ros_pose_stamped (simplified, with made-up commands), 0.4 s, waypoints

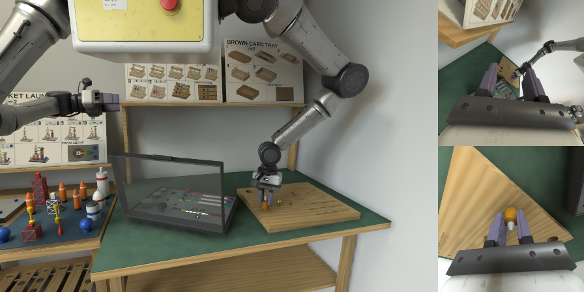R 193 -319 60, 0 0 -100, 35 94 0, 21. L 255 250 391, 47 -88 0, -76 -41 50, 47. Base. Camera -562 -199 422, 97 7 -22, 7 -100 2
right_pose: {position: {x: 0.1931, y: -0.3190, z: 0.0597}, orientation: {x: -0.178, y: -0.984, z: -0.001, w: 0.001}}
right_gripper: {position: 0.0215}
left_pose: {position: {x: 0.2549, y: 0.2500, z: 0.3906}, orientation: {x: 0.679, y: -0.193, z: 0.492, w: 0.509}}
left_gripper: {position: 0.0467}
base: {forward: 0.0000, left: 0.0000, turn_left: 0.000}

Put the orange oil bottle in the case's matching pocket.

right_pose: {position: {x: 0.1992, y: -0.2979, z: 0.1051}, orientation: {x: -0.170, y: -0.986, z: -0.001, w: 0.001}}
right_gripper: {position: 0.0168}
left_pose: {position: {x: 0.2549, y: 0.2498, z: 0.3907}, orientation: {x: 0.680, y: -0.193, z: 0.492, w: 0.509}}
base: {forward: 0.0001, left: 0.0000, turn_left: 0.000}
